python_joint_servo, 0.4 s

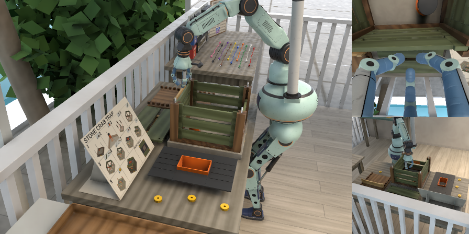R joints -38 35 77 -8 63 -16, 462 348 295, 2 -4 -100, 53 85 -2, 24, tips 0 -20 147, 17 10 147, -17 10 147. Torso joints 287. Base. Camera 71 1901 951, 23 -85 -47, -96 -27 3
arm.servo_j([-0.663, 0.615, 1.339, -0.137, 1.103, -0.285])
arm.gripper.move(0.024)
arm.move_thumb(0.000, -0.020, 0.147)
arm.move_index(0.017, 0.010, 0.147)
arm.move_middle(-0.017, 0.010, 0.147)
torso.move(0.287)
base.move(0.000, 0.000, 0.000)

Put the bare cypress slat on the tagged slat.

arm.servo_j([-0.459, 0.650, 1.323, -0.109, 1.052, -0.254])
arm.move_middle(-0.018, 0.010, 0.147)
